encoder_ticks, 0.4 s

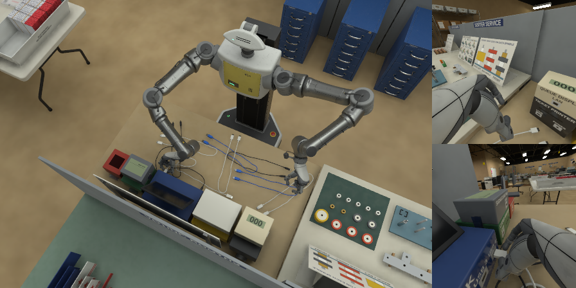R joints 82 39 -97 89 -135 93 2, 694 -207 34, 64 -2 -77, -3 -100 0, 7, tips 17 34 123, 19 67 124, 7 47 81, -11 43 72. L joints 79 107 -83 122 -124 56 -59, 550 465 223, 46 -27 -85, -50 -87 1, 15, tips 16 -29 122, 18 -73 124, 7 -47 80, -11 -44 71. Torso joints 683. Base. Camera 1136 442 1838, -36 -23 -90, -45 89 -5
2982,2488,939,3064,512,3111,2070,7,17,34,123,19,67,124,7,47,81,-11,43,72,2950,3269,1103,3439,642,2690,1373,15,16,-29,122,18,-73,124,7,-47,80,-11,-44,71,683,0,0,2048

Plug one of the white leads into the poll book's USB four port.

2981,2488,939,3064,511,3110,2070,0,18,51,117,21,52,117,7,47,79,-11,43,70,2950,3269,1103,3439,642,2690,1373,15,16,-28,122,17,-73,124,7,-47,80,-11,-44,71,683,0,0,2048
